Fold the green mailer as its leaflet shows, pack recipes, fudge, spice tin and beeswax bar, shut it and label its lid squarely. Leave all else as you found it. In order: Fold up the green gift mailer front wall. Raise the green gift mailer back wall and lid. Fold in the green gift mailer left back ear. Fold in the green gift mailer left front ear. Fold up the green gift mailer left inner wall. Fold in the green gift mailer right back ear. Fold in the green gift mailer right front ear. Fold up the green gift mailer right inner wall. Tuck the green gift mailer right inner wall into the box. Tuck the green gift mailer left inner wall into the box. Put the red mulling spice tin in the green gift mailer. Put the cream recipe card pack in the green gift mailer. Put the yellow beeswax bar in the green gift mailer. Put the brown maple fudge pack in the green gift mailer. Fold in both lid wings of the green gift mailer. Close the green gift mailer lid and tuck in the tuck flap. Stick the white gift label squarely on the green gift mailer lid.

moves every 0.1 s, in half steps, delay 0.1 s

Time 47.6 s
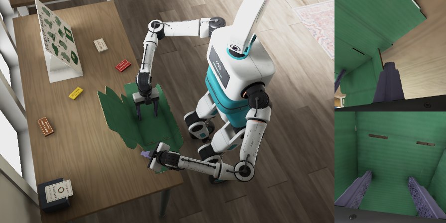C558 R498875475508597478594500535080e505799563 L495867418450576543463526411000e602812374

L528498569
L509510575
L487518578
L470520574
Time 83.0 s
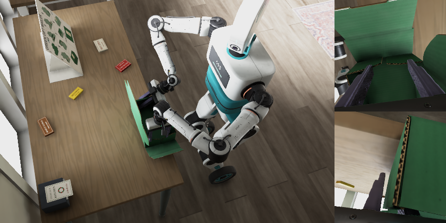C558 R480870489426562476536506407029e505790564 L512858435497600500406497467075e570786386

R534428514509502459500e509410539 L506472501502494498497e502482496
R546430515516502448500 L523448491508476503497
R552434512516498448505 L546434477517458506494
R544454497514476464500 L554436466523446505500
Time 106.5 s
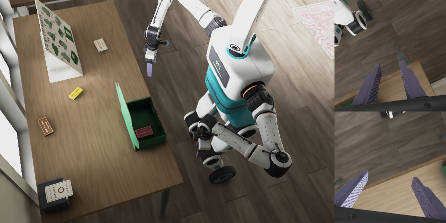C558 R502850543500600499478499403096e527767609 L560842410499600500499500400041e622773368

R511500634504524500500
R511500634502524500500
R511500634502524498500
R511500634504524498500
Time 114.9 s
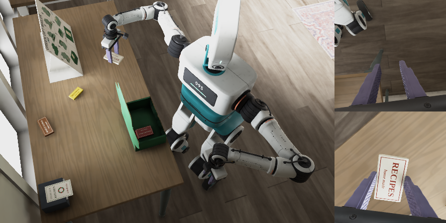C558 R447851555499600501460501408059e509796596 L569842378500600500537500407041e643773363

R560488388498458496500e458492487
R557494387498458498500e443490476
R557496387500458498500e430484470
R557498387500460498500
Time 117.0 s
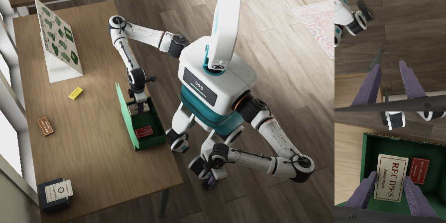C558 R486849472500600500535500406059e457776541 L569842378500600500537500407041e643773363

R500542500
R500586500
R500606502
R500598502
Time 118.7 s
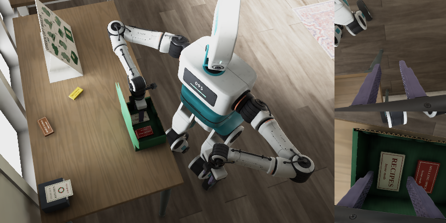C558 R485861472499600499535500406073e457782540 L569842378500600500537500407041e643773363

R483420544
R467462582502496498500
R458488608
R453498616502496500500
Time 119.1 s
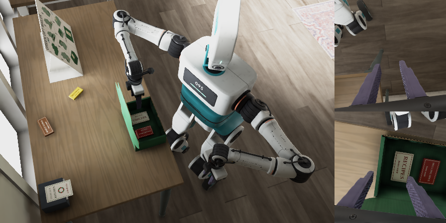C558 R481846484500600499536499407073e461778554 L569842378499600500537500407041e643773363

R449502617502494502500
R445504613502492502500
R431506599502488500500
R413506581502484500500
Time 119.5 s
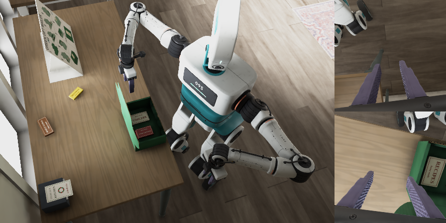C558 R469847508500600499541499409073e480786581 L569842378499600500537500407041e643773363

R396508560502480502500e519510512
R384512542502474502500e489502491
R378516522502472502500
R376520504502472502500
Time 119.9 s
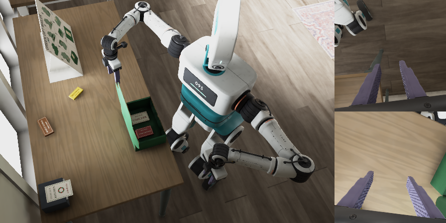C558 R447849520501600499556499417073e486789585 L569842378499600500537500407041e643773363

R376522488502472502500
R376526476500472504503
R377528468500472504500
R377528466500470504500e435482407
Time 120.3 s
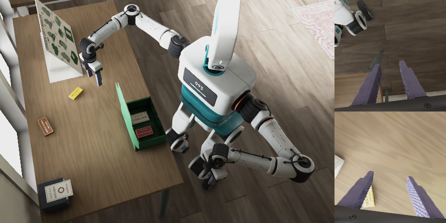C558 R421854517501600500572499430073e473785574 L569842378499600500537500407041e643773363

R381528465500472504500e440486400
R388524469500474504500e447494393
R425518478500482504500e467506425
R467506490e489506471
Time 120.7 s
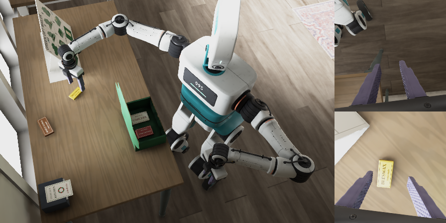C558 R397860510502600500584498446076e460782552 L569842378499600500537500407041e643773363

Re500498498
R498500498
hold
hold
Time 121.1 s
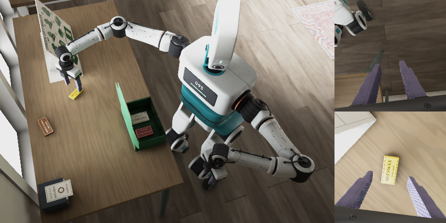C558 R395860510500600500585500447076e459783548 L569842378500600500537500407041e643773363

hold
hold
R498500502
hold
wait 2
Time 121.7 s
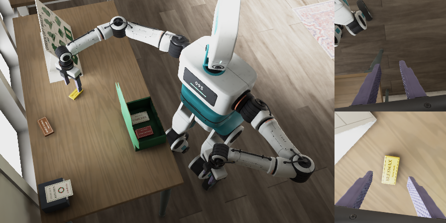C558 R395860510500600500585500447076e459783548 L569842378500600500537500407041e643773363

R500540500
R500580500
R500582502
R498556502
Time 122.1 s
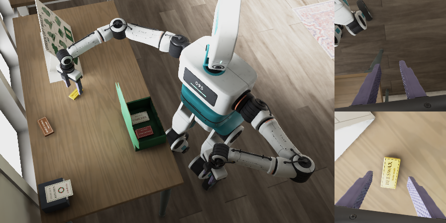C558 R395868510500600500585500447076e458786547 L569842378499600500537500407041e643773363

R500528500
R500510500
hold
hold
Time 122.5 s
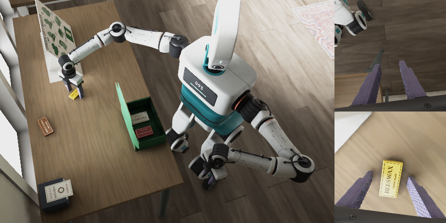C558 R395876510500600500585500447076e458789546 L569842378499600500537500407041e643773363

R500500500500500500460
R500500500500500500460
R500500500500500500460
hold
R500500500500500500468
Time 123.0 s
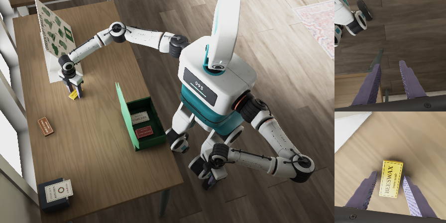C558 R395876510500600500585500447046e458789546 L569842378500600500537500407041e643773363

hold
hold
hold
hold
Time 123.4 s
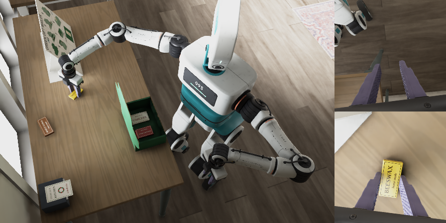C558 R395876510500600500585500447039e458789546 L569842378500600500537500407041e643773363

hold
R500494500
R500484500
R500462500
R500432500
R500434500
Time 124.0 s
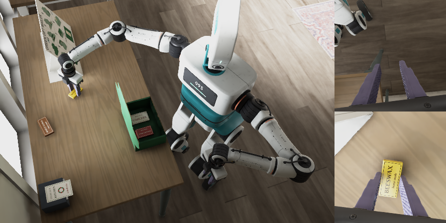C558 R395872510500600500585500447039e458787547 L569842378500600500537500407041e643773363

R500466500
hold
hold
hold
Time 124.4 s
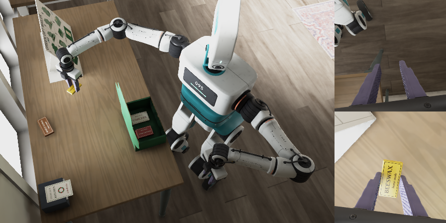C558 R395864510500600500585500447039e459785548 L569842378500600500537500407041e643773363

hold
R542486511500510500500
R585474524500520500500
R608464532500524500500
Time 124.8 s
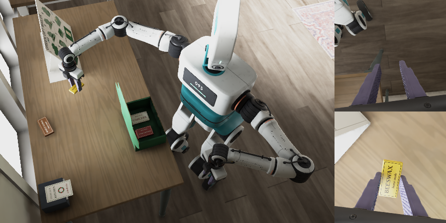C558 R401862512499600500582501443039e460784552 L569842378500600500537500407041e643773363

R614464531500526498500
R616464529500528496500
R618466529500528496500
R619468522500528496500
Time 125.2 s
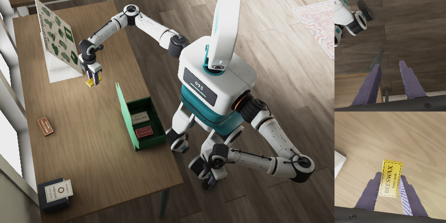C558 R425854518499600500569501428039e473785573 L569842378500600500537500407041e643773363

R618472513500528498500e556522550 Le502500500
R618478496500528498500
R620486478500528496500
R614492461502524496500
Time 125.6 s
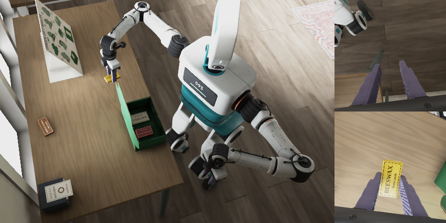C558 R450849519498600500552501415039e485789585 L569842378500600500537500407041e643773363

R604496444500522496500
R586500424500516496500
R570502405500510498500
R558504391500508498500
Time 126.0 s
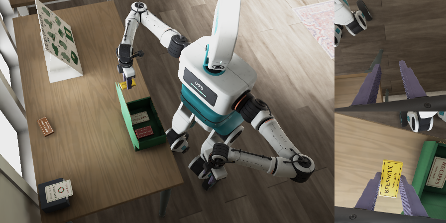C558 R471848506499600501540501408039e481787582 L569842378500600500537500407041e643773363

R553504383498506498500e412458381
R551504381498504498500
R549502382498504498500
R537504415498504498500
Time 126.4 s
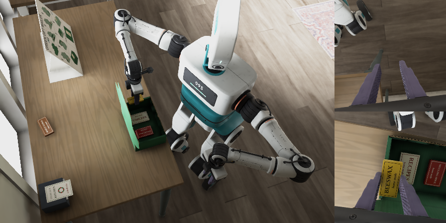C558 R482849481499600501536501407039e462778556 L569842378500600500537500407041e643772363

R516502462
hold
hold
R500540498
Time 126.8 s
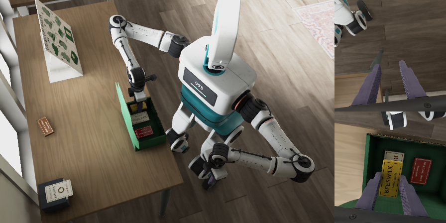C558 R485849474500600500535500406039e458776543 L569842378500600500537500407041e643773363

R500578498e495526491
R500592500e495530489
R500582500
R500562500
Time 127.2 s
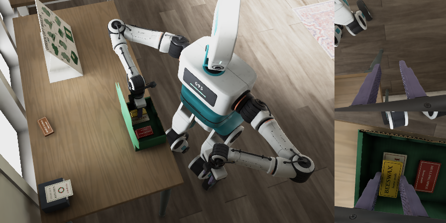C558 R485865474500600501535501406039e457781541 L569842378500600500537500407041e643773363

R500542500498500500515
R500520502498500500514
hold
hold
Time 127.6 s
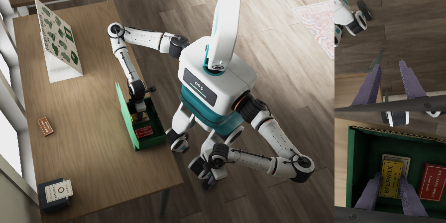C558 R485873474500600500535500406039e457785540 L569842378499600500537500407041e643773363

hold
hold
hold
hold
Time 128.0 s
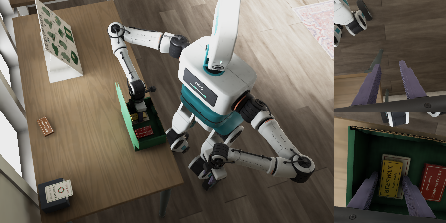C558 R485872474500600500535500406053e457785541 L569842378500600500537500407041e643773363

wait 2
R500448498
R500396500
R499380506e510448519
R494392519502500500503
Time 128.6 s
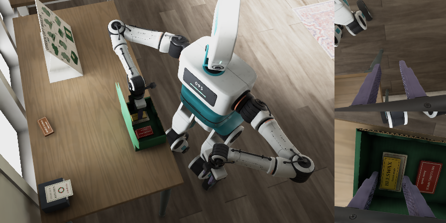C558 R485861473500600499535499406053e457781543 L569842378500600500537500407041e643773363

R478432555502498500500
R462476593502496500505
R455498614500494500500
R453500616500494500504
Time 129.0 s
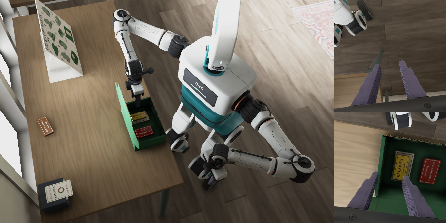C558 R480846485500600500536500407056e463778558 L569842378499600500537500407041e643773363

R447500613502494500500
R439502604502494502508
R424502587502490502500
R405502569500488504509
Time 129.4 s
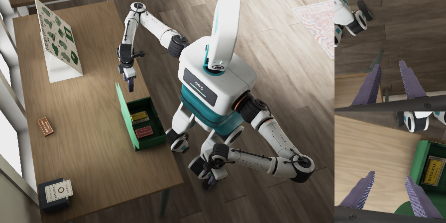C558 R469846508500600498540499408068e482788583 L569842378499600500537500407041e643773363

R391502549499486506500
R381502532499486510514
R380502506497488512500
R379504484494490515515
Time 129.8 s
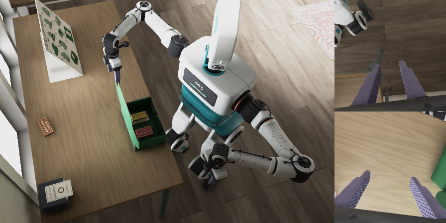C558 R447847520497600497549499413091e487789586 L569842378499600500537500407041e643773363

R381506459490494519500
R383508443488496521516
R387510430489496523500
R391514424489496523506e454482447
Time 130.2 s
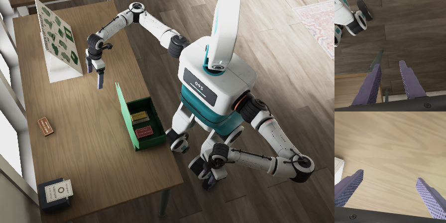C558 R422848512486598489553499416122e478786578 L569842378499600500537500407041e643773363

R398516417487498524500e455480443 Le500492502
R401520413487500524500
R407522408486500522500
R416528401486498522500
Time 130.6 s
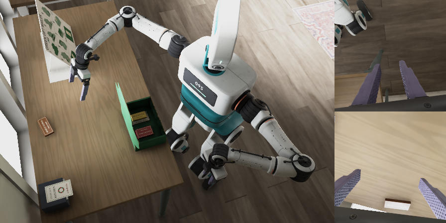C558 R399851496471594481555500416128e467782566 L569842378500600500537500407041e643772363

R418530399486500522500
R420530397486500522500
R421532394488500519500
R428530402488500519500e475520404
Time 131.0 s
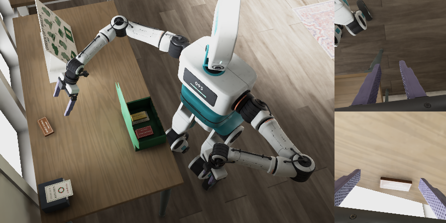C558 R382857475459587472555500417128e459784548 L569842378499600500537500407041e643772363

R456518437e487514441 Le502506498
R485504478497500506500e498504482
R498500496
hold
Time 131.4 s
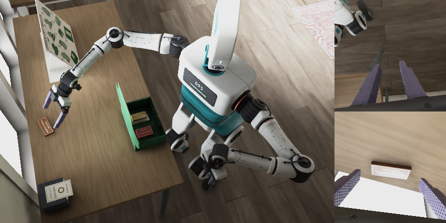C558 R372861461452581468555500417128e456787535 L569842378500600500537500407041e643773363

R495508494
R478534484
R459558473
R459562473
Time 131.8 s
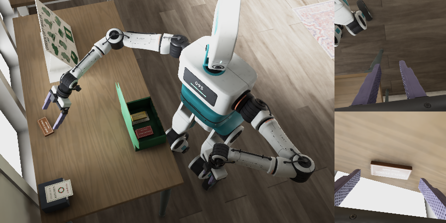C558 R370864460451581468555500417128e455789531 L569842378499600500537500407041e643772363

R469548479
R483526490
hold
hold
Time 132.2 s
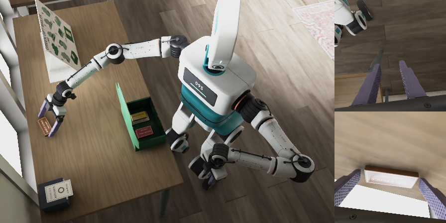C558 R363874456451581468555500417128e456798517 L569842378500600500537500407041e643772363

hold
R500500500
R500500500500500500467
hold
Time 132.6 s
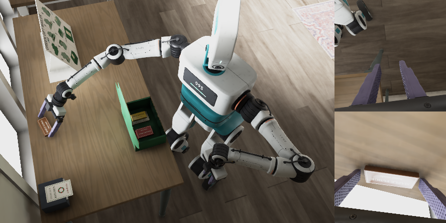C558 R363875456451581468555500417128e456798517 L569842378500600500537500407041e643772363

hold
hold
hold
hold
hold
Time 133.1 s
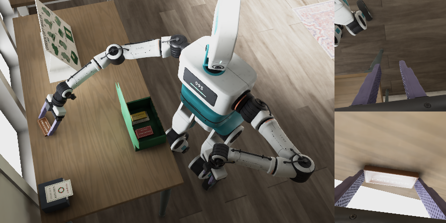C558 R363875455451581468555500417109e456798517 L569842378500600500537500407041e643772363

R500490500
R500476500
R500446500
R500428500
R500446500
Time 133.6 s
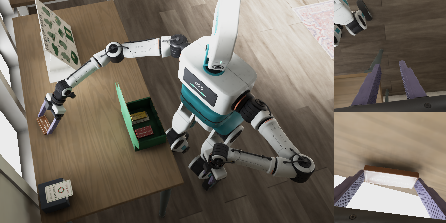C558 R363869455451581468555500417109e455795519 L569842378500600500537500407041e643772363

hold
R500500500
hold
R505498506
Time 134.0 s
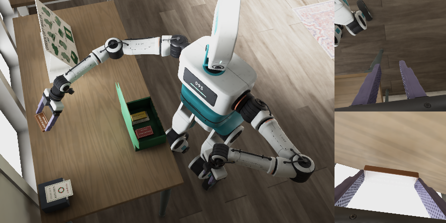C558 R363862455451581468555500417109e455792521 L569842378500600500537500407041e643772363

R527490527e498476555
R555480554502500498500e503460598
R573476572502500496500e515462615
R582474579503500494500
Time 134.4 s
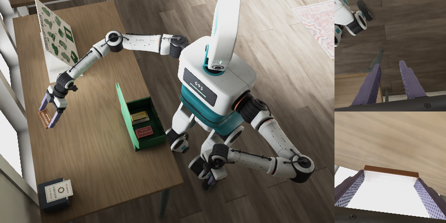C558 R369860461451581468555501416109e455787533 L569842378500600500537500407041e643773363

R584474581503500492500
R584474583503498492500
R582474583503498494500
R582472583503500494500
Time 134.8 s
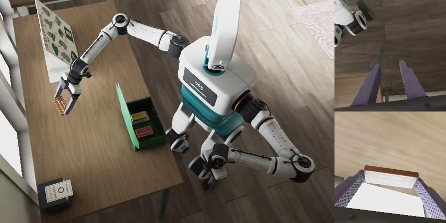C558 R386855479454584470555500417109e463783557 L569842378500600500537500407041e643773363

R582472583503500494500
R582472581503498494500
R561480559504498496500
R527492527
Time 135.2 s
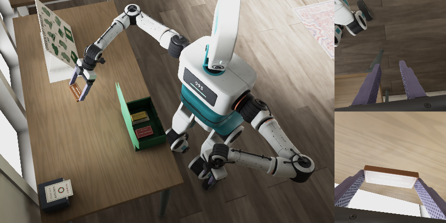C558 R404849497457586471555500417109e476786577 L569842378500600500537500407041e643773363

R505500506
hold
hold
B496500495
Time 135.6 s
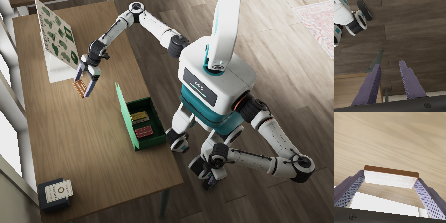C558 R408848500458587472556500417109e479787580 L569842378500600500537500407041e643773363

B487500482
R500498504 B475501466
L500498504 B464502451
R503496506 B456502440
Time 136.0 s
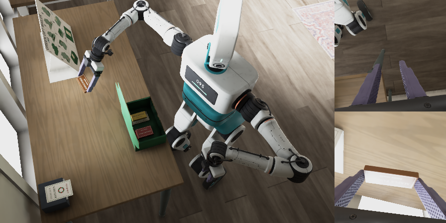C558 R412848512457587475551500414109e488787589 L567842382500600500532500405041e641773364

B452503433
R502498502500502500500 B452503432
B455503437
R500500498 B462502446
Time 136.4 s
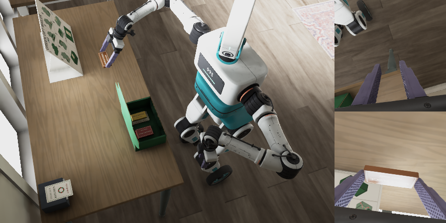C558 R437848558453587483533500406109e527787617 L563842399500600500513500401041e631772366

B471501459
R498502496 B483501475
hold
R495500494 L500502496
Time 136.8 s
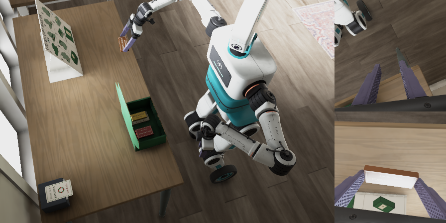C558 R458848584451586489520500402109e554787631 L563842411499600500501500400041e626772369

hold
hold
hold
hold
